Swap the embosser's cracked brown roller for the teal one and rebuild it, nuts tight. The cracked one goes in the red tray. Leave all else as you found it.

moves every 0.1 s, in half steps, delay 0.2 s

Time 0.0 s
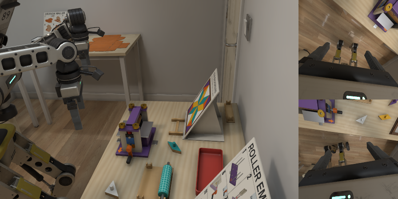C529 R436602411500600500517500401110e381543365 L424596496500600500517500401110e394567556

hold
E509507
E529522
E550538
E555542
E540531
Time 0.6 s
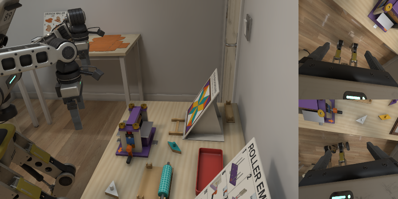C529 R436602411500600500517500401110e381543365 L424596496500600500517500401110e394567556

hold
hold
hold
hold
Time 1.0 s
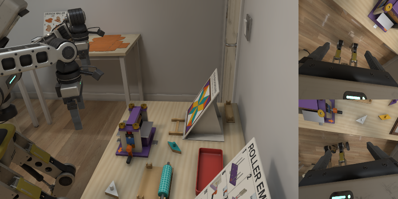C529 R436602411500600500517500401110e381543365 L424596496500600500517500401110e394567556

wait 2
B501500499
B508500495
B520500487
B535499478
B547499470
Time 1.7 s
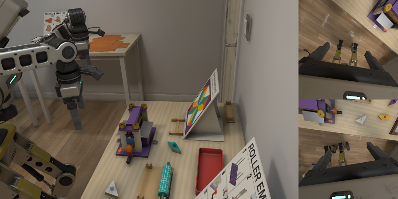C529 R437601410500600500516500401110e381543365 L425595496500600500516500401110e396567556

R502502498 L504502499 B555498464
B559498461
L500500498 B559498462
B555498465
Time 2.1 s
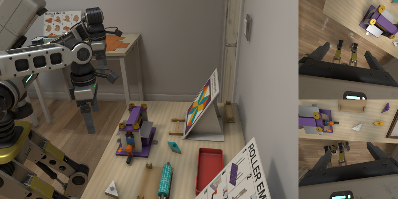C529 R450602404500600500508500400110e391543363 L446596490500600500508500400110e422567552

B546499470
B534499477
B520499486
R498498502 L496498502
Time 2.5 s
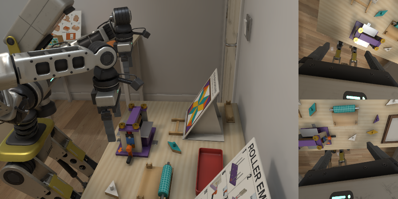C529 R468602393500600500496500400110e405543359 L475596479500600500496500400110e459567543

hold
hold
hold
hold
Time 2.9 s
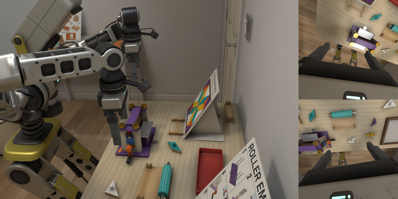C529 R470602391500600500495500400110e406543358 L477596477500600500495500400110e461567542

hold
hold
hold
R500500500502504500500
R498498502506508498500
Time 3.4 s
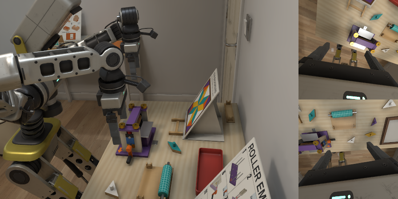C529 R470602391500600500495500400110e406543358 L477596477500600500495500400110e461567542

R498496504510514497500e488502495
R498496506514520497500
R498494508518524497500e479504491
R498490508522528497500e473504490
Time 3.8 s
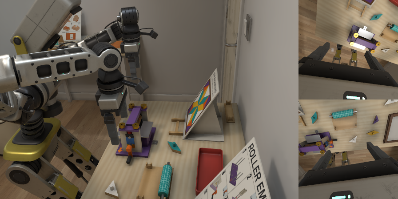C529 R470601392502600507485507401110e404543357 L477596477500600500495500400110e461567542

R501486510528534494500e469506488
R501484512532540496500e467510484
R503482514536544498500e465514482
R505476516542548500500e463518482
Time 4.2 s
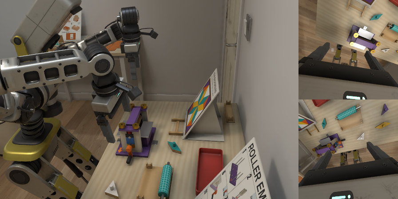C529 R470599394508597523465524410110e399544355 L477596477500600500495500400110e461567542

R507470516546550501500e461524480
R511462515552552503500e461526480
R515456515558554505500e461532478
R517450513565556510500e463536478
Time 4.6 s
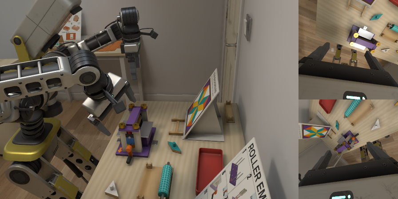C529 R471592398523583551433552447110e389549350 L477596477500600500495500400110e461567542

R519444509571556516500e465542478
R522438503577554520500e469546480
R524436497584550525500e473550480
R525438491590546531500
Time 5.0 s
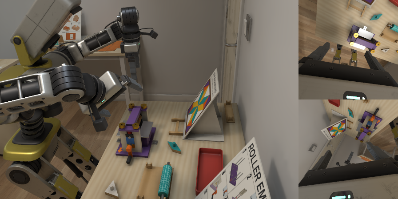C529 R475581400540557572418557501110e383556347 L477596477500600500495500400110e461567542

R527442484596540536500
R529450480601532544500e495566480
R531464480603522552500e505570482
R535482484604512558500e517566485
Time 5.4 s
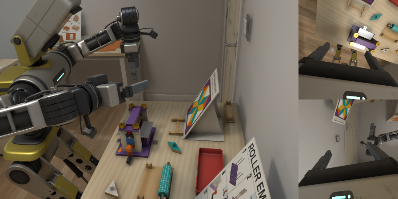C529 R481567396558510581419503558110e378571341 L477596477500600500495500400110e461567542

R540498492602504562500e525562489
R542512502598496564500e533558490
R545524515594488567500
R548532531590482571500
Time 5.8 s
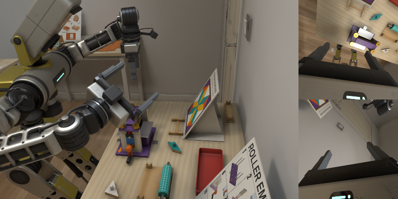C529 R488565394565482574435436541110e382582339 L477596477500600500495500400110e461567542

R549540545585478575500e554540503 Le500500500
R548544559581476579500e558526505
R546552575581474589500e565516508
R545560582572476594500e563508510
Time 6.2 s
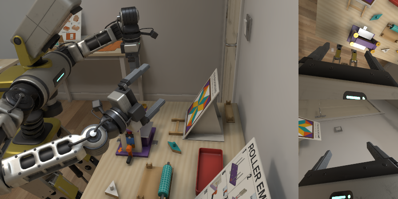C529 R498572401568471567478404480110e392593339 L477596477500600500495500400110e461567542

R536558574559484593500e553494509
R526556565550494593500
R515558549540502594500
R504558534529508590500e526464506 Le500502500
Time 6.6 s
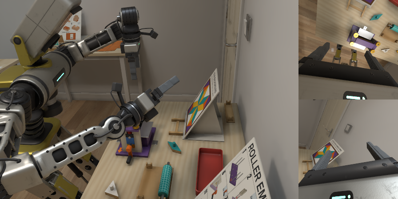C529 R508586420575491565551444434110e408594342 L477596477500600500495500400110e461567542

R489554521521512585500e518458505 Le500502500
R477550509515518579500e510460505
R462550504508520576500e506464504
R454546497504522572500e506464506
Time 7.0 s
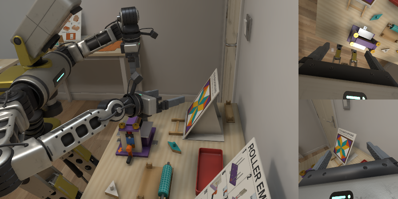C529 R506598425574529560564497423110e412586343 L477596477500600500495500400110e461567542

R446544493500524568500e506468506
R437540488498526564500e502472504
R431536482495526560500e498470504
R429532478491526557500e498470504
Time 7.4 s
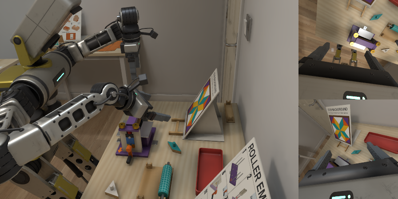C529 R496606424562560550546524414110e413581344 L477596477500600500495500400110e461567542

R428526474489526551500e496468506
R426520472487526547500e494470504
R428512470484526543500e496474504
R432508468482524539500e496474504
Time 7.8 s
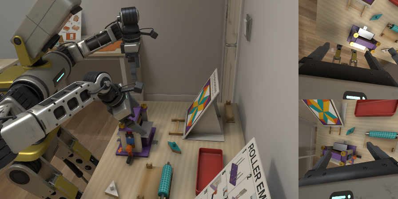C529 R478613418538586533512530405110e411573345 L477596477500600500495500400110e461567542

R434504470484522535500e494476506
R438500472484520529500e492480504
R446496471483518525500e494482504
R452494473485516523500e496484504
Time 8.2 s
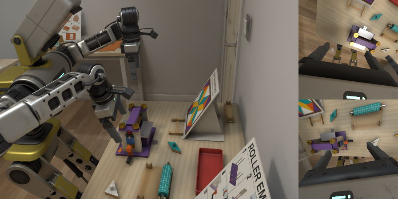C529 R463614411518597516488519402110e410568346 L477596477500600500495500400110e461567542

R459496476487514519500e496488504
R465496480487512515500e496488504
R471494486489510513500e498488504
R477494489493508510500e498492502
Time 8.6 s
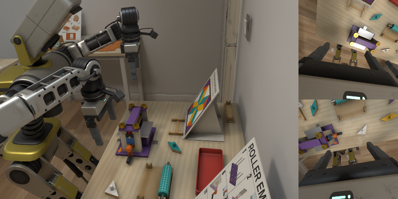C529 R454613406506600504475506403110e408565346 L477596477500600500495500400110e461567542

R485496491494504506500e498494500
R492498494498502504500
hold
hold
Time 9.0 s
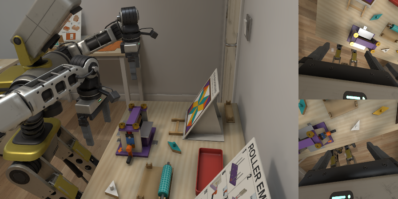C529 R450612404500600500472500404110e408564346 L477595477500600500495500400110e461567542

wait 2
L496502496498502502500
L489504489494502506500
L483506481489504511500e500504504
L477506475485506513500e498504508
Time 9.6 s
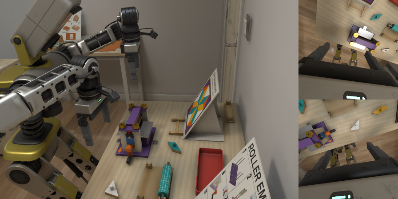C529 R450612404500600500471500404110e408564346 L477596477499600499494499400110e461568542

L470506470481506517500e500508506
L462506462477506521500e502514506
L455502457473506526500e502514506
L449496453470506530500e502516508
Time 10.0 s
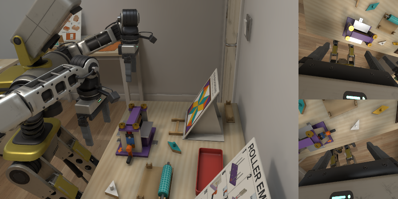C529 R450612404500600500471500404110e408564346 L472597472490599489491488401110e461569543

L443488449464506534500e502518508
L439476447462502538500e501518512
L439464447461498544500e501522514
L441452447457496549500e503526510
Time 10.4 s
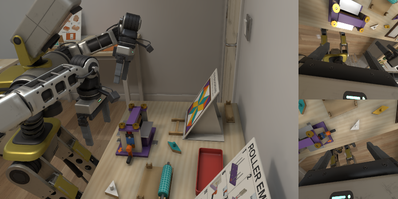C529 R450612404500600500471500404110e408564346 L461596461468589468492464407110e462572545

L447438447455492553500e501528514
L459424450457488557500e501526512
L473414455459484560500e501530512
L492406460460478564500e499528514
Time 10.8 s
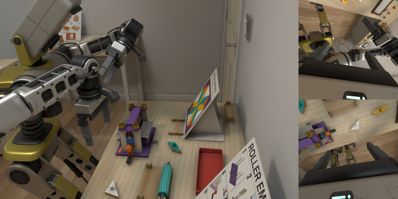C529 R450612404500600500471500404110e408564346 L448586450443559443512437423110e462577547

L514404465462472570500e497526516
L538406470468468574500e497530516
L565416474474464576500e499532510
L587434479482460577500e497528510
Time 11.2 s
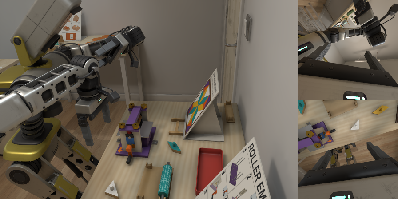C529 R450612404500600500471500404110e408564346 L446566441437509423555434448110e462582550

Re500502500 L603458480491458579500e497522512
L613482479499458578500e498516508
Re498494500 L615506477508458574500e500506502
Re498498502 L609530476518458567500e502496498
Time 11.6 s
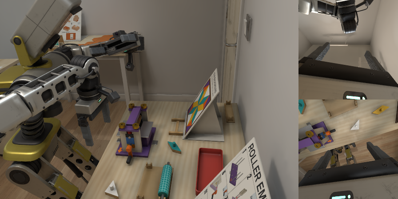C529 R450612404500600500471500404110e408564346 L463552436470469410594473478110e461588552

L597548476526460561500
L583560479531462556500e503480490
L567572486537464554500e503474488
L552586495541468550500e503470484
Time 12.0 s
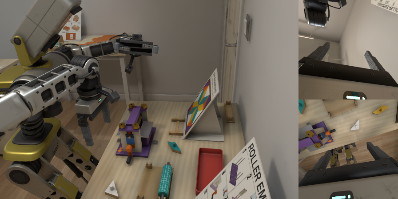C529 R450612404500600500471500404110e407564346 L489559430518479404595529512110e462585551

L536590506545470547500e503470482
L521596515547472547500e501470486
L504596526549476543500e501470484
L488594535548480541500e499472488
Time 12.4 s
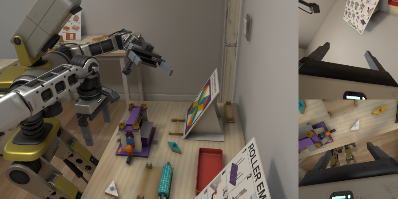C529 R450612404500600500471500404110e407564346 L499575430540515409576550542110e462581549

L476588543550484539500e499472486
L467580550550486537500
L459568554548488535500
L453556557546492533500
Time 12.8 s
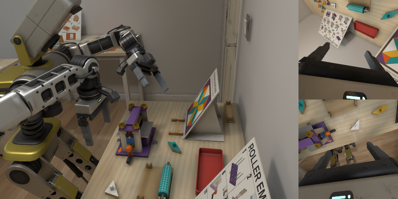C529 R450612404500600500471500404110e407564346 L497595437541558429551550570110e462575546

L453546559544494532500
L453536559542496528500
L453526557539498524500
L455518553535498522500
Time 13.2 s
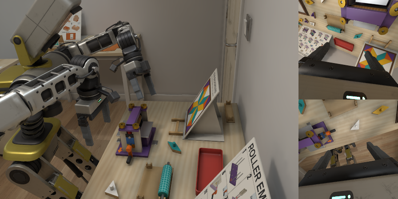C529 R450612404500600500471500404110e407564346 L486609451524589461533531589110e462569543

L459512548531500520500
L464506542527500518500
L470502536525500515500
L476500529521500511500
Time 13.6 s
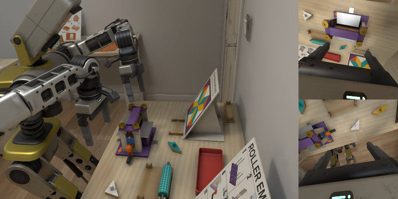C529 R450612404500600500471500404110e407564346 L476613462509598485529512595110e461566541

L481498523515502509500
L487498517510502507500e496490498
L493498510506500504500
L496500504
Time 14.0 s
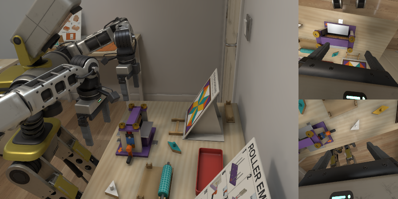C529 R450612404500600500471500404110e407564346 L471613468501600498529502596110e461565540

hold
hold
R511502511500500500460 L502510500500500500460
R524504527498500500460 L500522500500500500460
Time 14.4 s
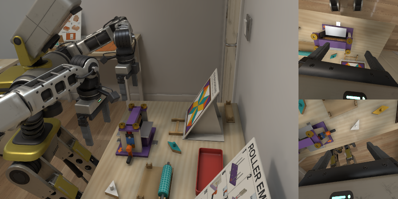C529 R450612404500600500471500404110e407564346 L470613469500600500529500596110e460564540

R543504546498500500460 L500526500500500502460
R556506561500500500462 L500522500
R564506570 L502512500
R568508574 L500504500500500500460
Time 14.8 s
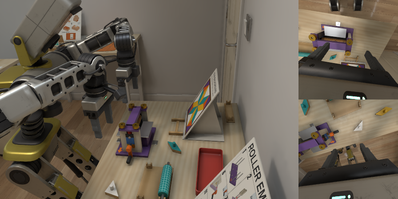C529 R457613412500600499471499404052e418557354 L470617469499600500529500596109e461567540

R566512572 L500500500498500500466
R560516565
R541518546
R523518525e522498527
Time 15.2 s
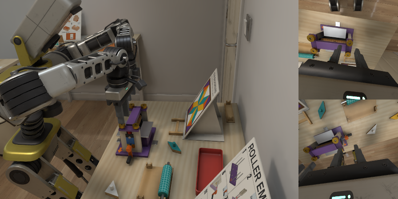C529 R470615425499600499471499404036e431554365 L470618469499600500529500596036e461567540

R511512509
hold
R500500500
hold
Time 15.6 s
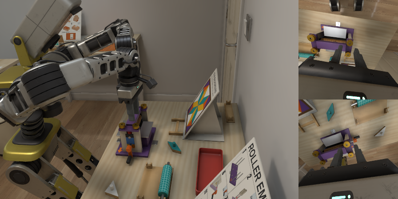C529 R476618432500600500471500404036e437554372 L470618469499600499529501596036e461567541

hold
hold
R500510502 L498512502
R498522504 L496524504502498500500
R498538506500498500500 L496538506
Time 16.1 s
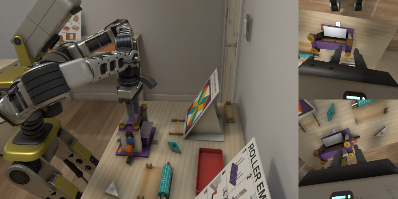C529 R476618432500600500471500404036e437554372 L470618469500600499529501596036e461567541

R498544506 L496544506500498498500
R500538504500498500500 L498540506e502514508
R500526502 L498528502500498500500e502508502
R500514500 L500512500e500500500
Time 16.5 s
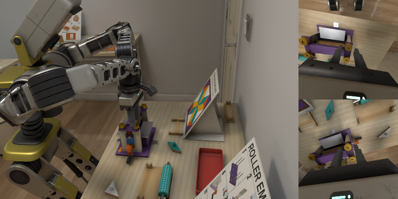C529 R476627433500600500472500404036e440557373 L470627470500600500527500596036e462571542

R500504500 L500504500
hold
hold
hold
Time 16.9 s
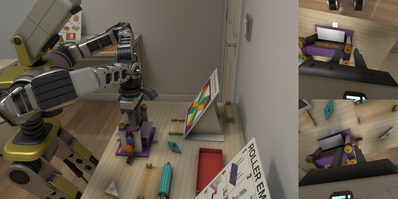C529 R475629433500600500473500404036e440558373 L469629470500600500527500596036e462571542

R500500500500500500464 L500500500500500500464
hold
hold
hold
R500500500500492500500 L500500500500492500500
